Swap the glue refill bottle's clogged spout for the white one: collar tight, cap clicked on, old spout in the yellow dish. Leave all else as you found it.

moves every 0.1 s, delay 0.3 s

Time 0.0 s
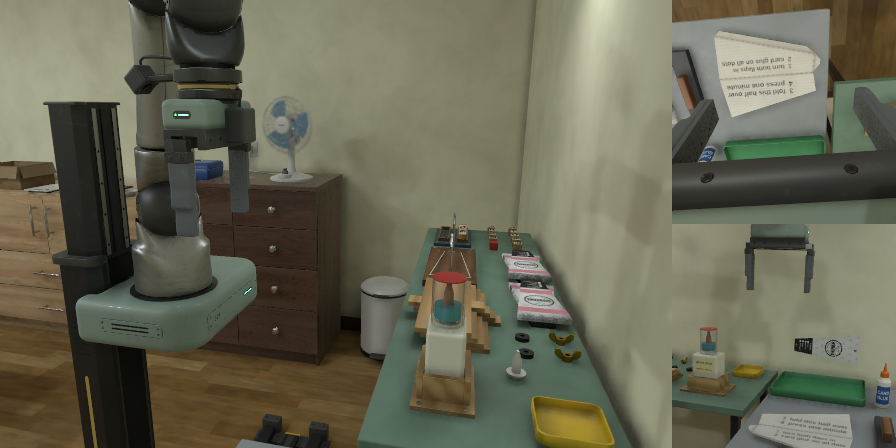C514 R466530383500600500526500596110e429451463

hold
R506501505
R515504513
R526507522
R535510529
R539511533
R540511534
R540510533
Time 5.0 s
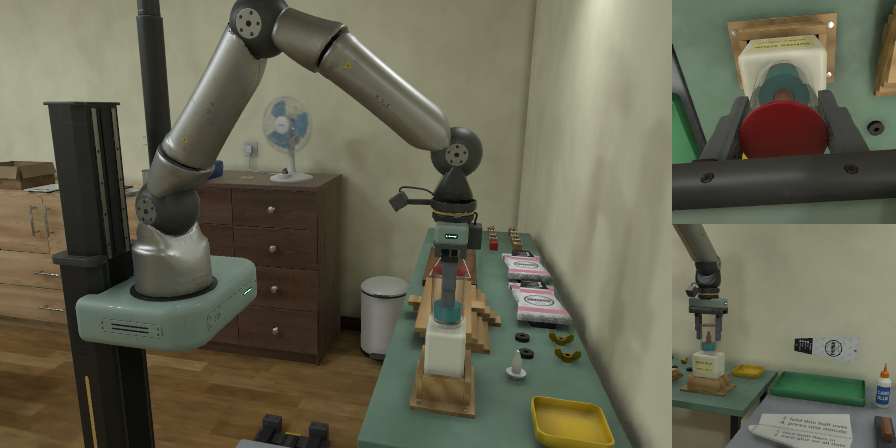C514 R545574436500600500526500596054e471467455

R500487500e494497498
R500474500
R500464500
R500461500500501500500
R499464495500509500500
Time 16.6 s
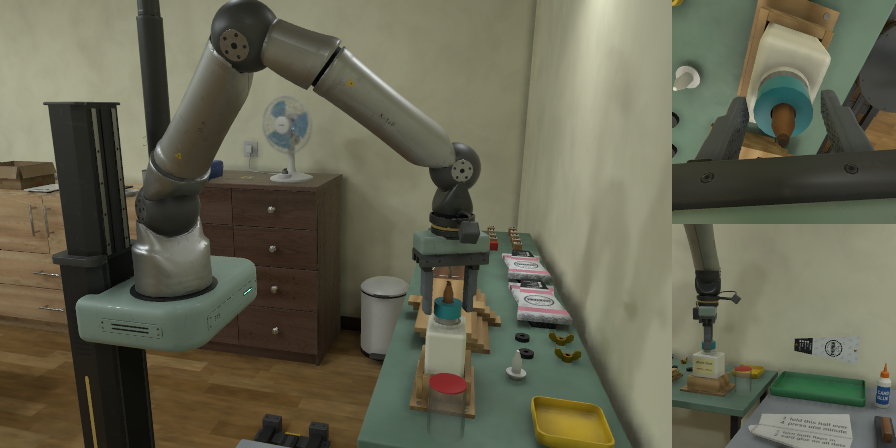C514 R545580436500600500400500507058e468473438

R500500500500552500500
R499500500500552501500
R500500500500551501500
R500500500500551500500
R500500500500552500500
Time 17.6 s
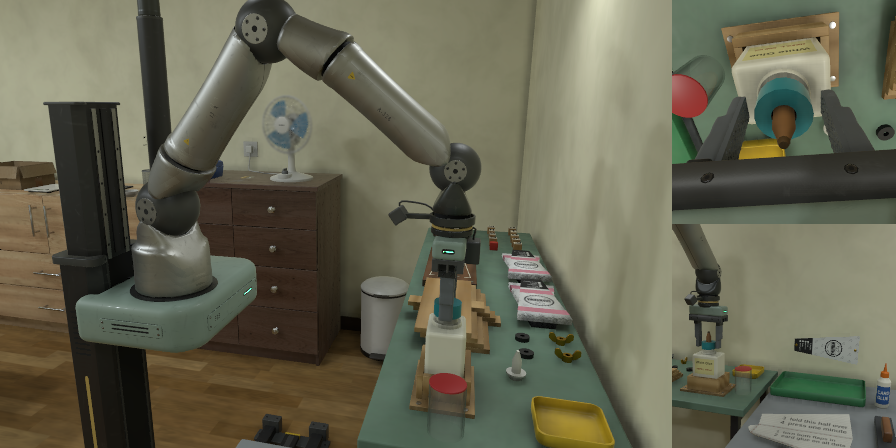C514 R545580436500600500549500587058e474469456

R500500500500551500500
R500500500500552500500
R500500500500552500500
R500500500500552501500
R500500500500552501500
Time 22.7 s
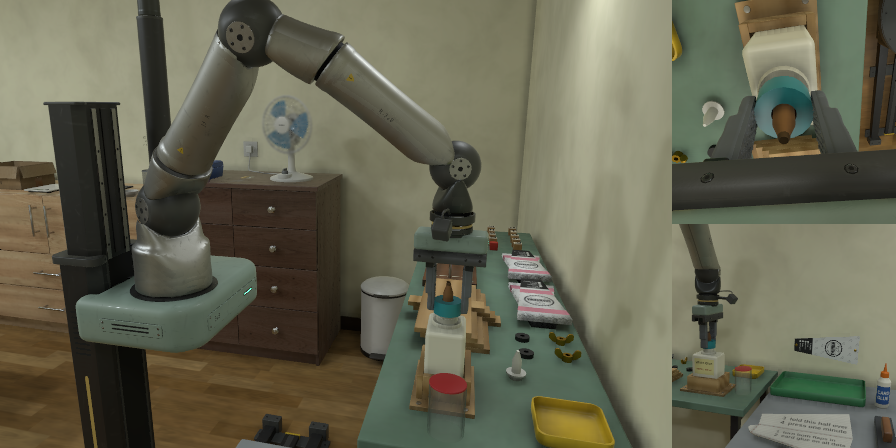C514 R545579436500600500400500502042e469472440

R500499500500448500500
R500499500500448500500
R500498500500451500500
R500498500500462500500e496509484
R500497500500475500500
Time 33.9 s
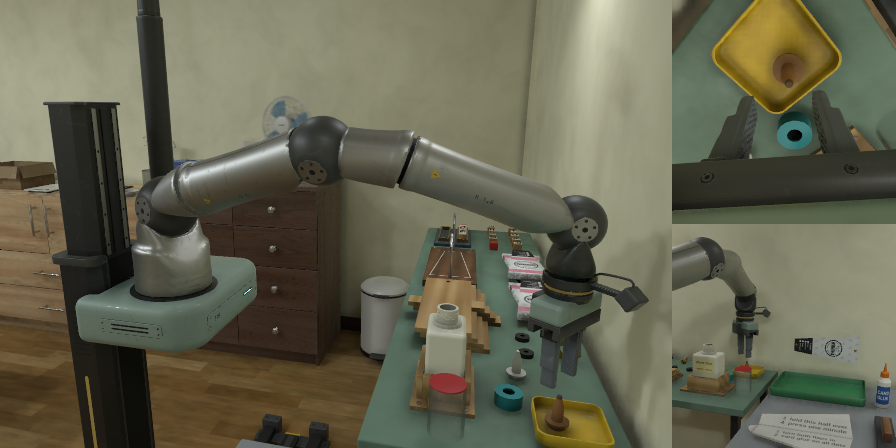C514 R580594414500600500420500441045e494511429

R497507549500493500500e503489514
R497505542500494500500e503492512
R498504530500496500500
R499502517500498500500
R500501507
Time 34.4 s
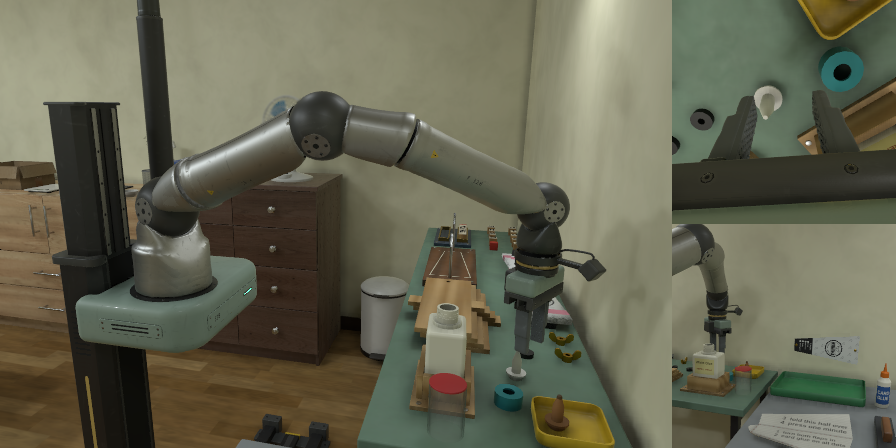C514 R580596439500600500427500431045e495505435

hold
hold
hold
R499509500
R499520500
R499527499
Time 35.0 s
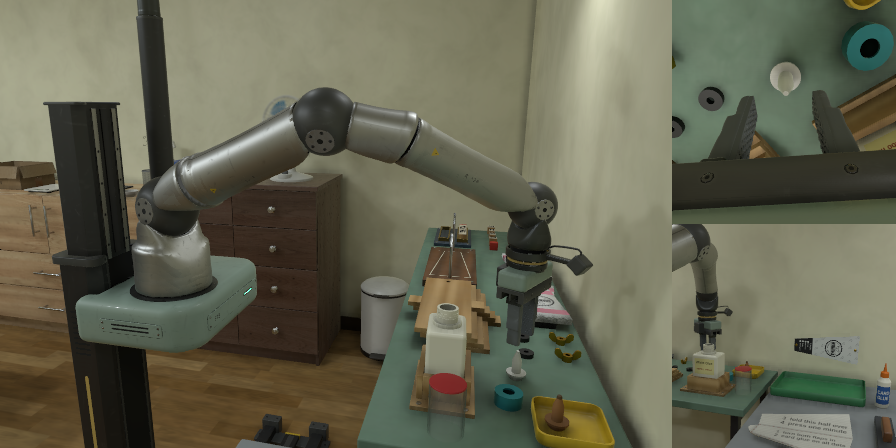C514 R579596444500600500429500430045e496504437

R499528500
R499523500
R500515500
R500506500
hold
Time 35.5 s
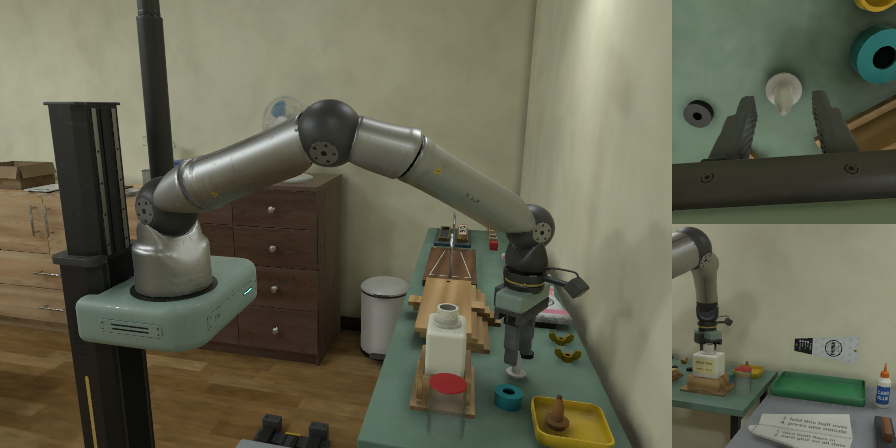C514 R579608444500600500429500430045e498510436

hold
R500500500
R500500500500499500460
R500500500500499500460
R500500500500500500473
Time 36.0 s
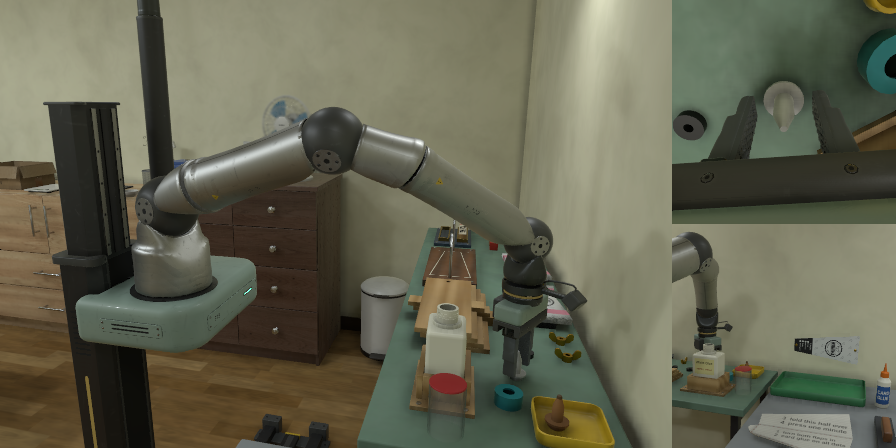C514 R579611444500600500429500430042e499511436

hold
R500498500
R500487500
R500474500
R500464500
R500459500
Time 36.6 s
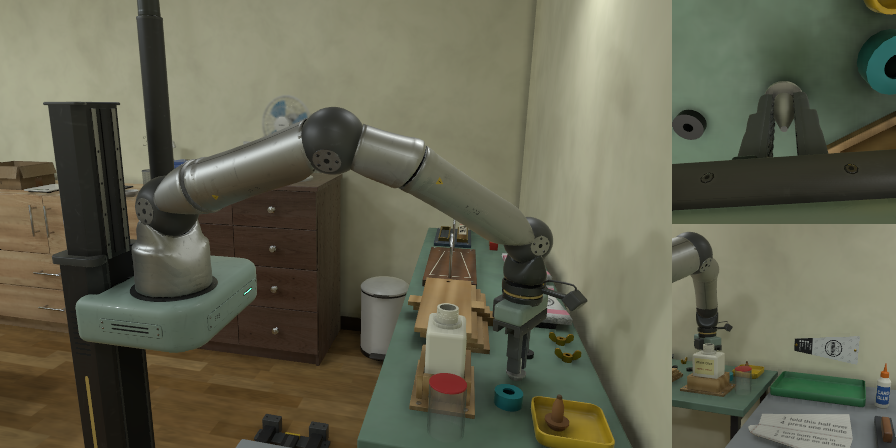C514 R579609444500600500429500429015e498510436

R499456499
R495456499
R483460496
R470465492
R460471489
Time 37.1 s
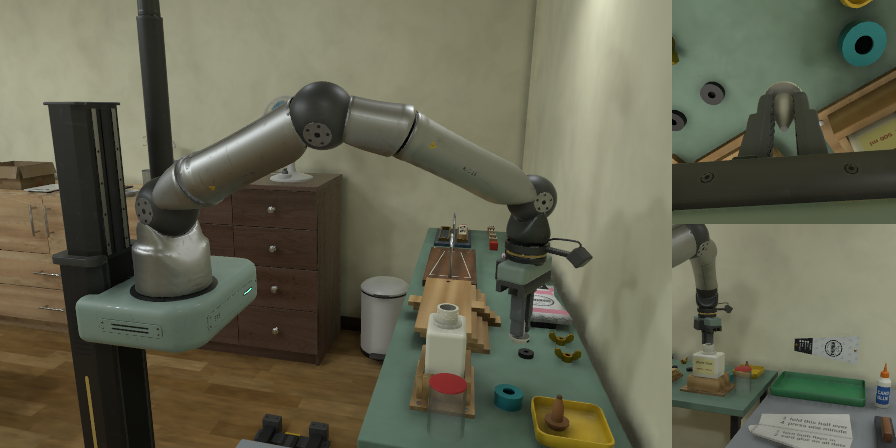C514 R578586443500600500429500429015e492498437

R455476488e460466489
R453479488
R454482489
R465489492
R478497495
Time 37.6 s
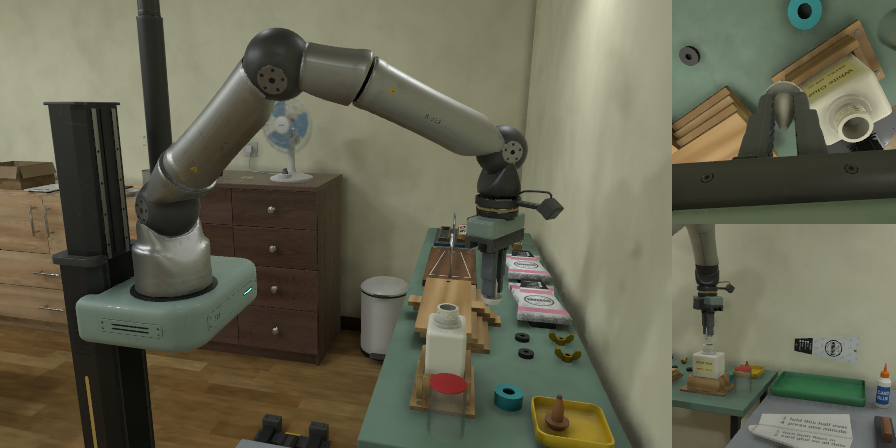C514 R559571439501600499429500429015e472478434

R490501497
R497500499
hold
hold
R500509500
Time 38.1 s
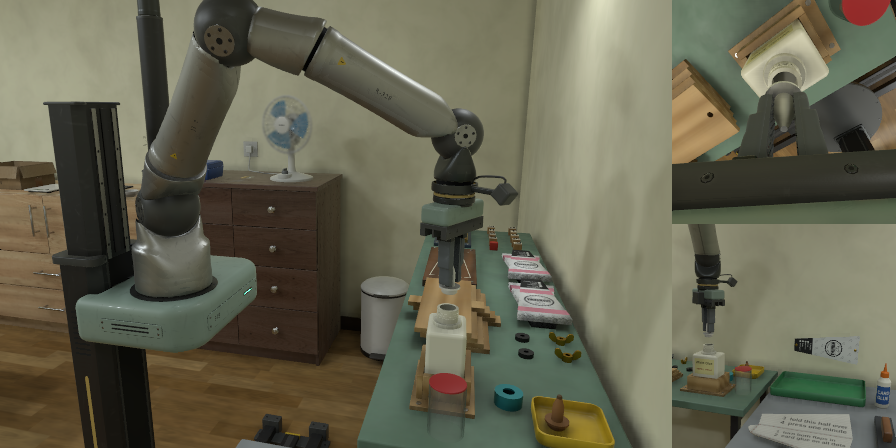C514 R545567436500600500429500429015e462472434

R500517500
R500517500
R500512500
R500510500
R500508500
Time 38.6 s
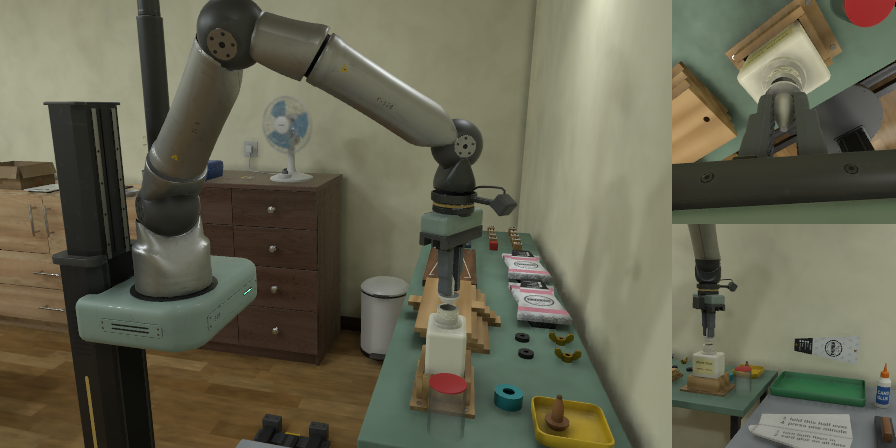C514 R545573436500600500429500429015e464474433

R500505500
hold
hold
R500501500500500500519
hold
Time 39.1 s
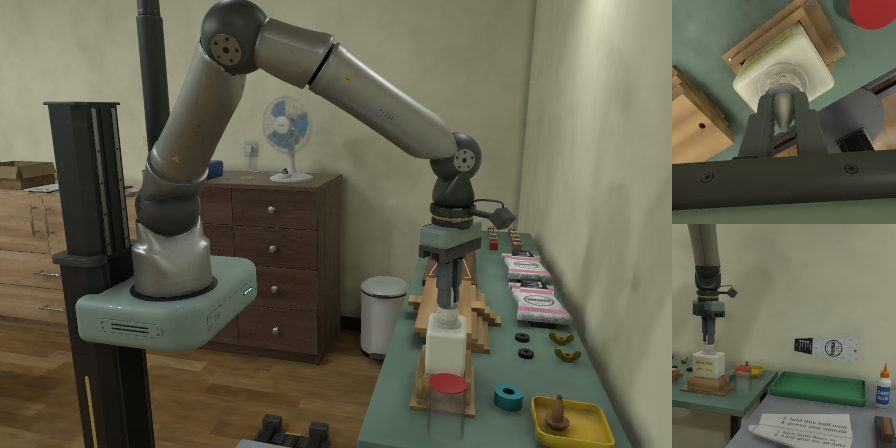C514 R545576436500600500429500429015e465475432

hold
hold
R500493500
R500483500
R501474500
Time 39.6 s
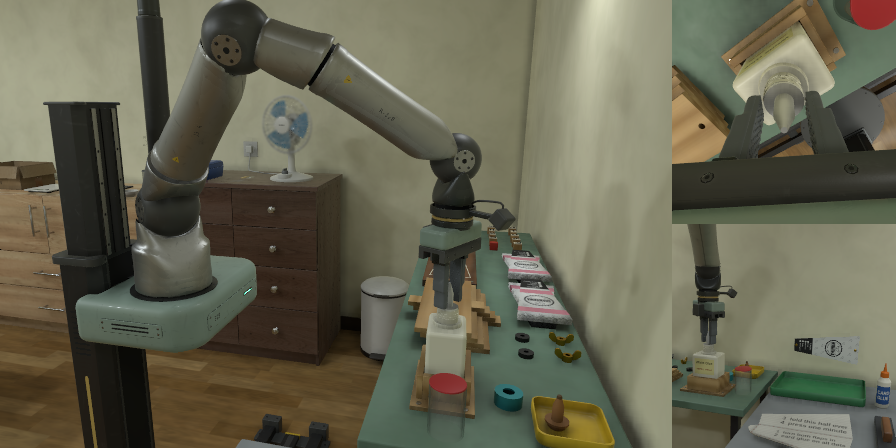C514 R545577436500600500429500429034e465475432

R503468499
R508474496500500500532
R517489492
R526506488
R533519485
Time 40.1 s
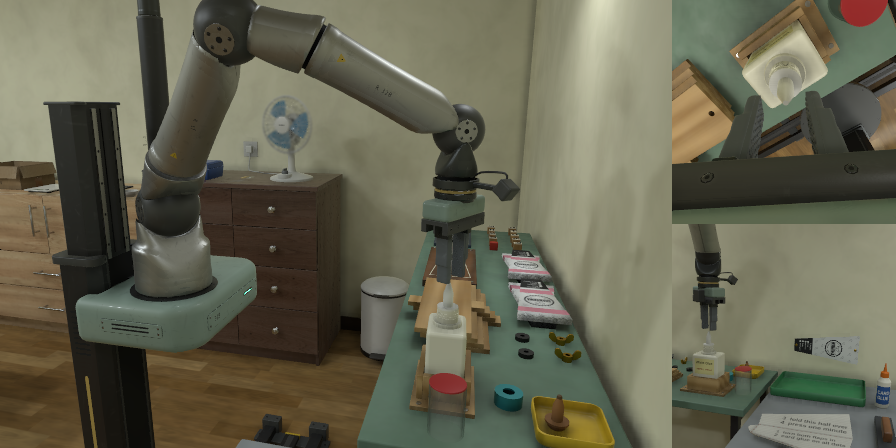C514 R548563434500600500429500429063e462471434

R535527484
R533531485
R527536488500500500500
R518543492
R509547496
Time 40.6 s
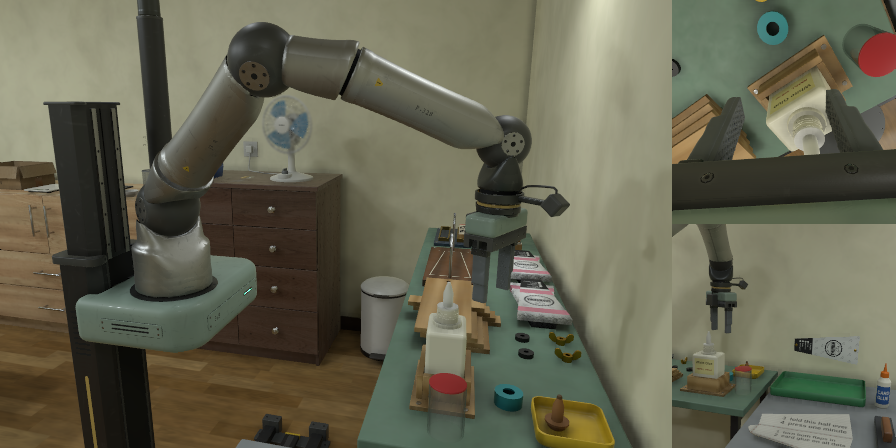C514 R565575426500600500429500429066e478487430

R503547498
R501540499
R500529500
R500517501
R500507500
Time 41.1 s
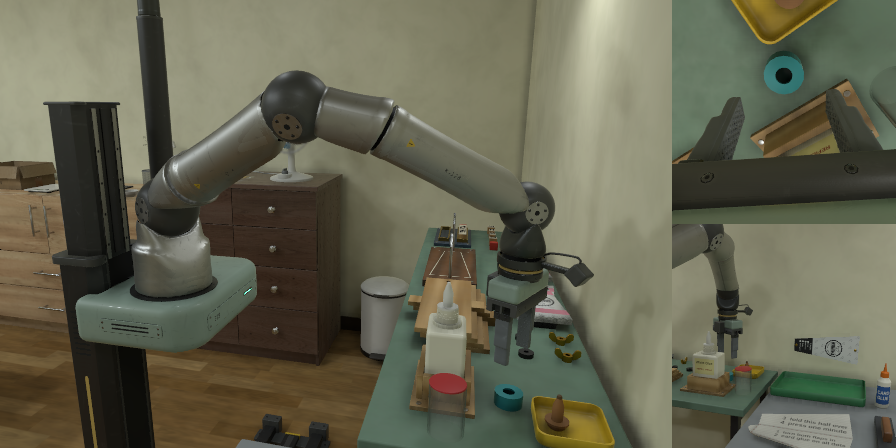C514 R569597424499600500429500429066e487501427

hold
hold
hold
R500507500
R500516500e502510496
R500523500
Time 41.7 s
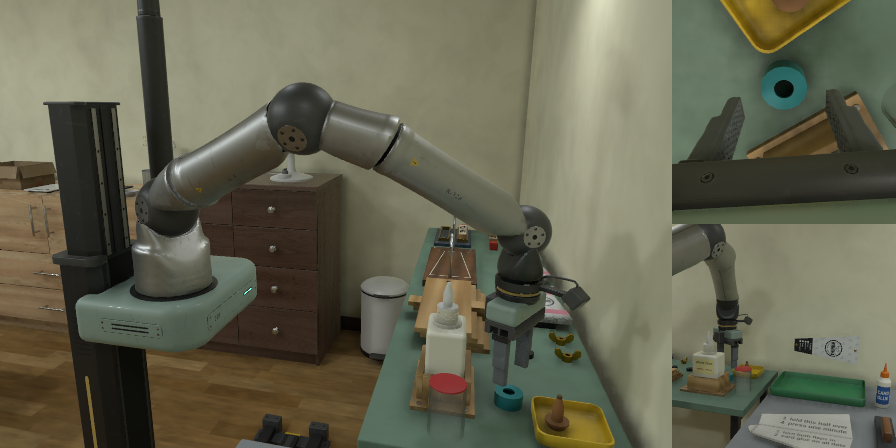C514 R569602424500600500429500429066e488503426

R499525500
R500519501
R500512500
hold
R500502500
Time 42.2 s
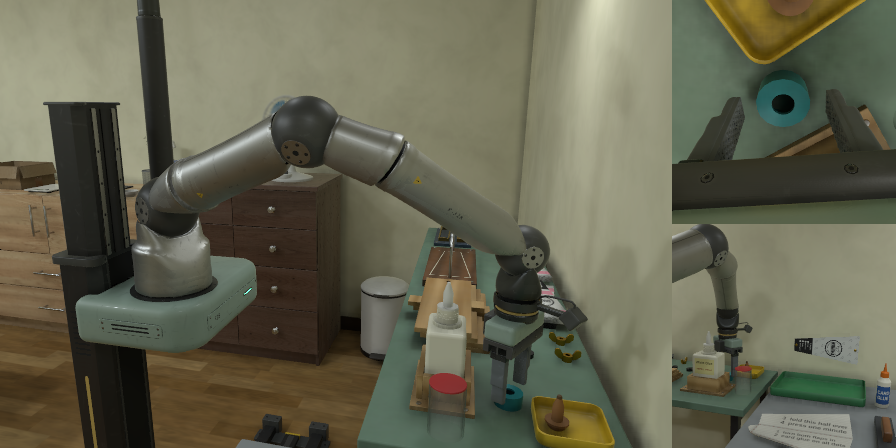C514 R568612424500600500429500429066e490509425

R500500500
hold
hold
hold
R500500500500500500460
R500500500500500500460
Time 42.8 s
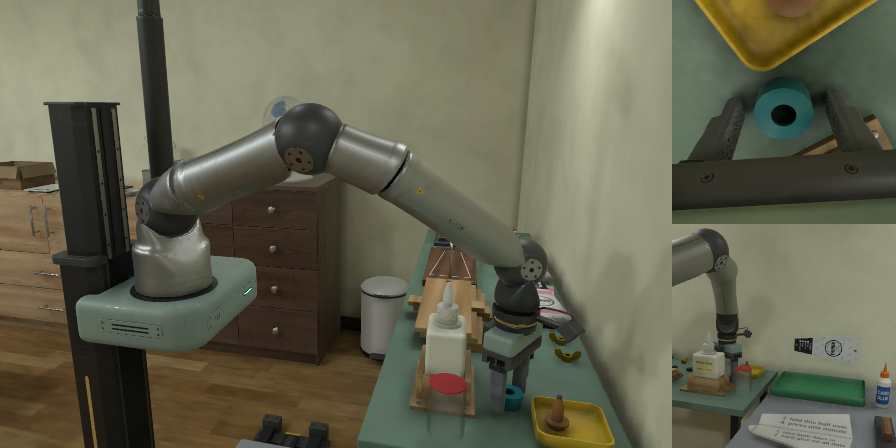C514 R568614424500600500429500429066e490510425

R500500500500500500460
R500500500500500500490
R500494500500500500490
R500482500500500500490
R500470500
R500462500
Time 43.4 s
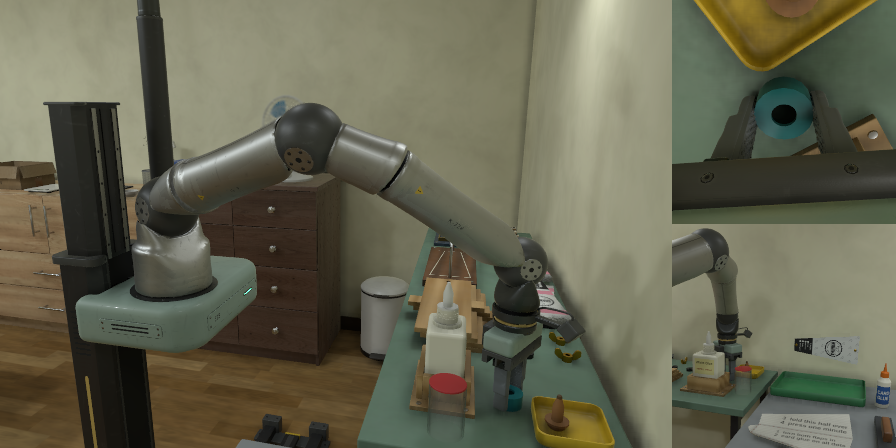C514 R568614424500600500429500429042e490509425

R500458500
R500457500
R500458500
R500458500
R498458501500498500500
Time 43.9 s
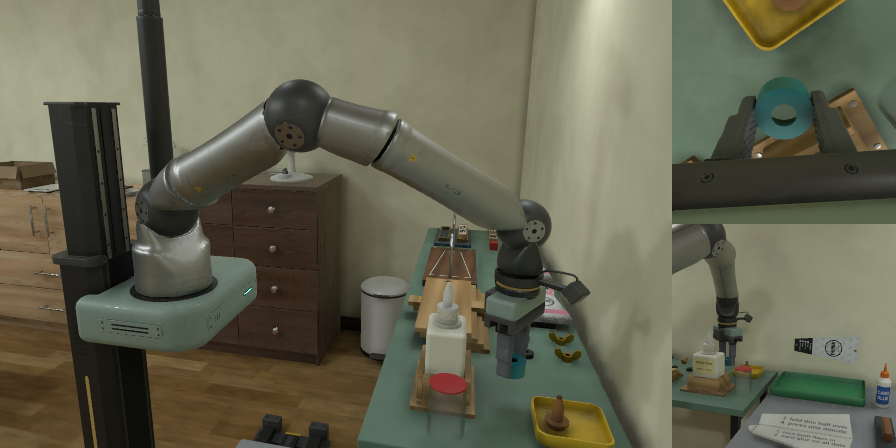C514 R568595424500600500429500429042e485498427

R493458504500494500500
R482463508500486500500
R469471514500476500500e470473496
R462477518500469501500
R460481518500467501500
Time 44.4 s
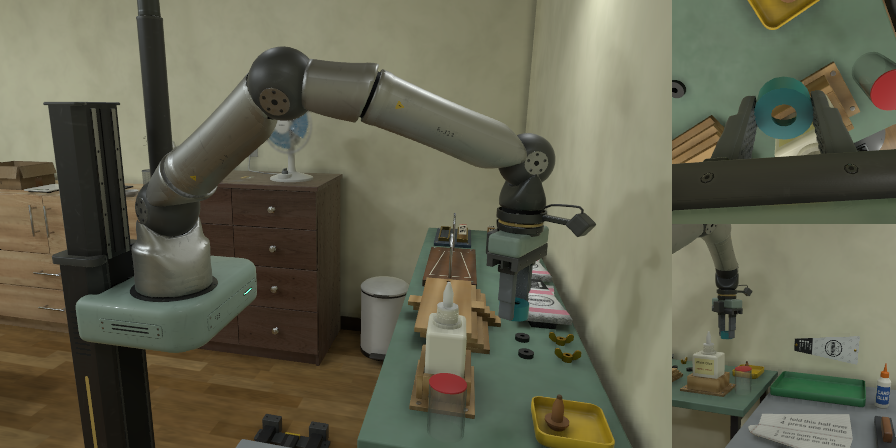C514 R566572426500600500434500425042e477486430

R466489516501472501500
R476497511501482500500
R488502506501490500500
hold
hold
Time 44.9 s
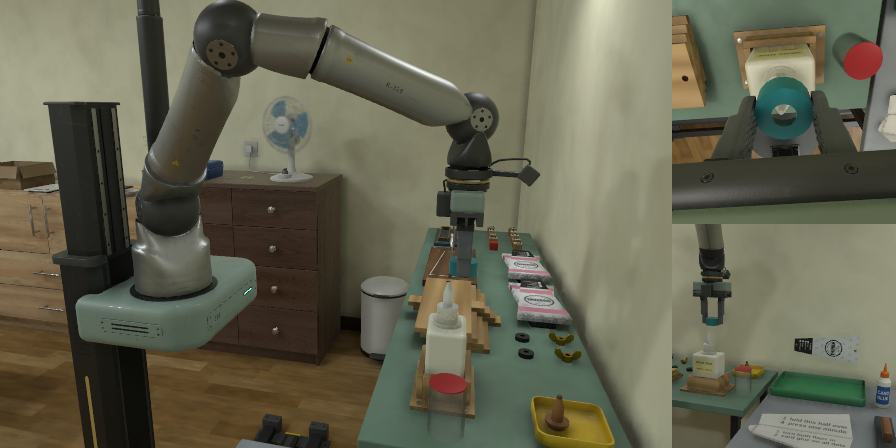C514 R547561435500600500482500402042e460474429

hold
hold
R500510500
R500521500
R500527500
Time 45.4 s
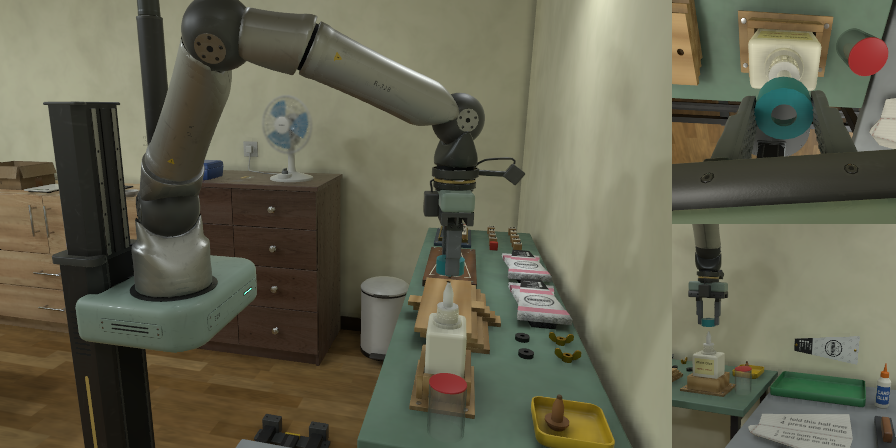C514 R545562436500600500487500401042e460474429

R500527500
R500521500
R500513500
R500508500
R500506500
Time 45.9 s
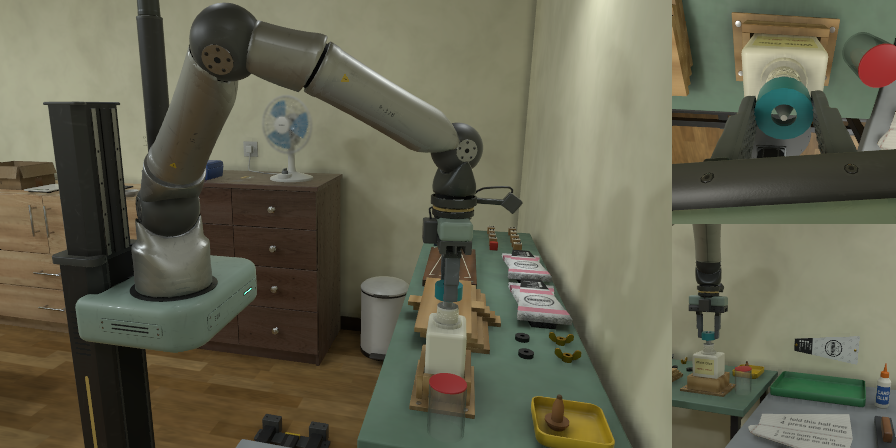C514 R545575436500600500487500401042e463478426

R500504500
hold
hold
hold
R500503500
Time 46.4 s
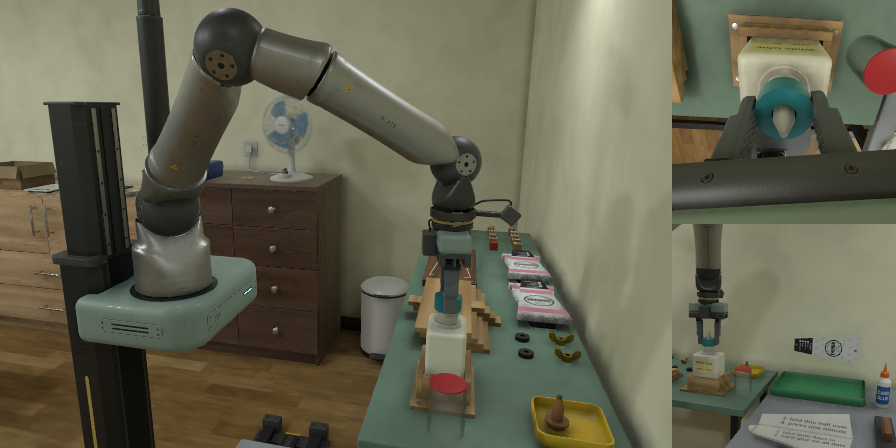C514 R545578436500600500487500401042e464479426

R500507500500502500500
R500506500500513500500
R500502500500526500500
R500502500500539500500
R500502500500548500500
R500502500500551500500
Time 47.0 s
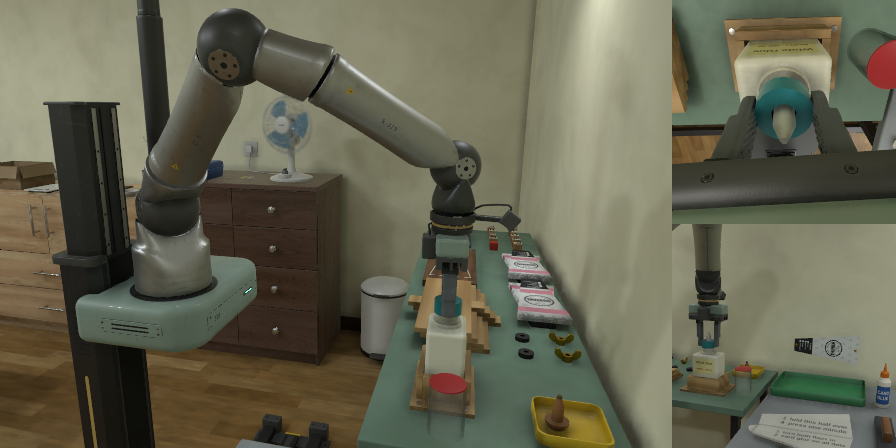C514 R545579436500600500468500405042e465478427

R500502500500552500500
R500502500500552500500
R500502500500552500500
R500502500500551500500
R500502500500551500500
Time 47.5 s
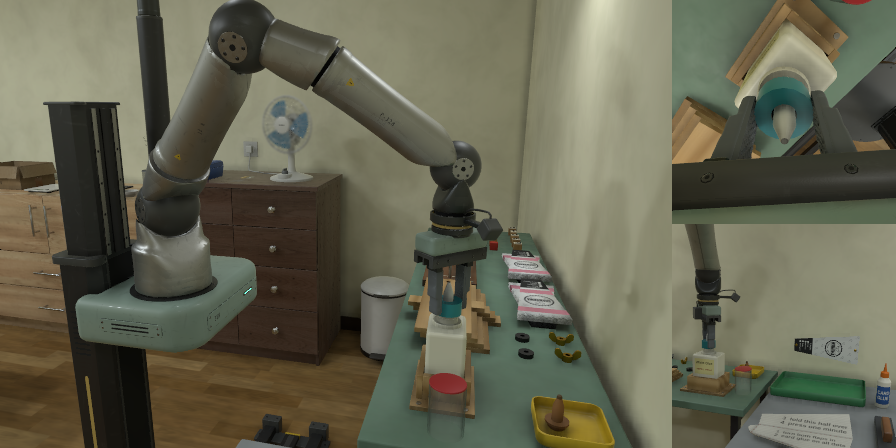C514 R545579436500600500404500471042e468474437

R500502500500552500500
R500502500500552500500
R500502500500552500500e504497512
R500502500500552500500
R500502500500552500500
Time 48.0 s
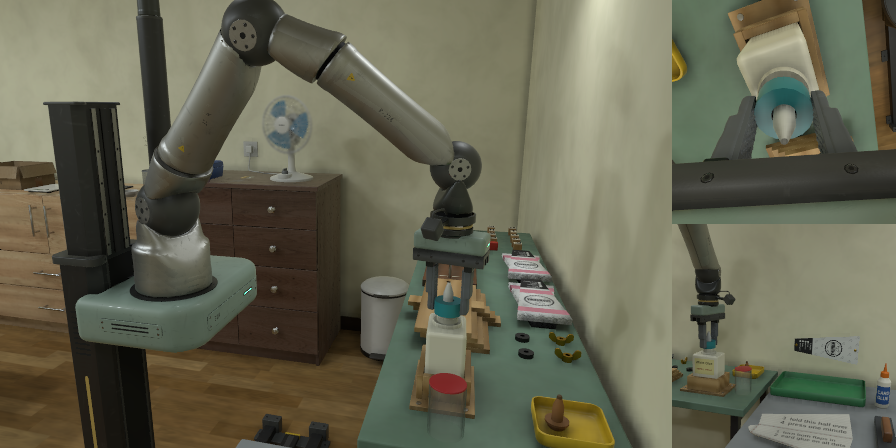C514 R545580436500600500423500564042e471471446

R500502500500551500500
R500502500500552500500
R500502500500552500500
R500502500500552500500
R500502500500552500500
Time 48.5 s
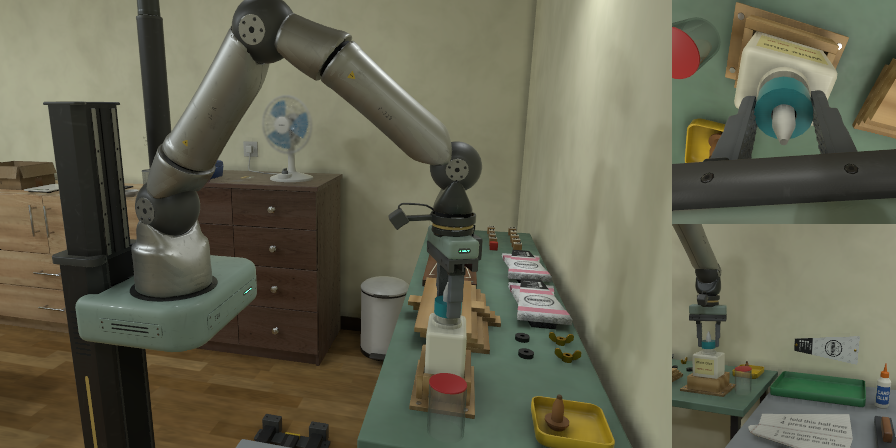C514 R545580436500600500511500599042e473469453

R500502500500552500500
R500502500500552500500
R500502500500552500500
R500502500500551500500
R500502500500551500500
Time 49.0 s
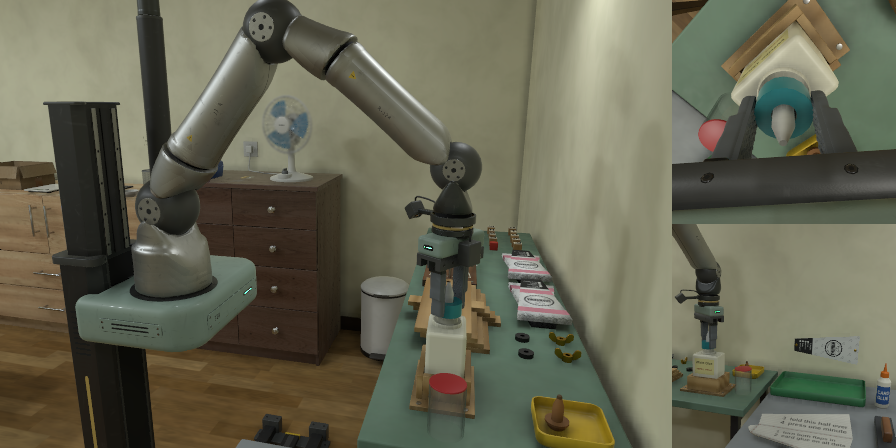C514 R545580436500600500589500546042e476469461

R500502500500552500500
R500502500500552500500
R500502500500552500500
R500502500500552500500e505503511
R500502500500552500500
